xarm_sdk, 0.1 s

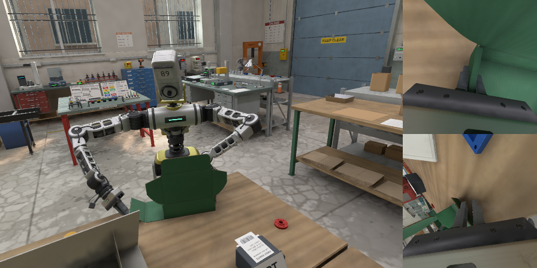R 450 -277 849, 39 60 -70, -38 -59 -71, 13. L 449 121 847, 49 1 -87, 2 -100 0, 9. Base. Camera 1390 -75 1541, -93 16 -34, 19 98 -5
right.set_servo_cartesian([450.1, -276.7, 848.5, -134.5, -0.2, -33.2])
right.set_gripper_position(100)
left.set_servo_cartesian([448.8, 121.2, 846.9, 179.8, -29.2, 1.1])
left.set_gripper_position(72)
base.move(0.0, 0.0, 0.0)

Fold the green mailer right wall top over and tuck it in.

right.set_servo_cartesian([452.4, -257.3, 868.2, -132.1, -3.5, -29.3])
right.set_gripper_position(281)
left.set_servo_cartesian([449.1, 122.7, 845.0, 180.0, -30.2, 1.1])
left.set_gripper_position(61)
base.move(0.0, -0.1, 0.0)
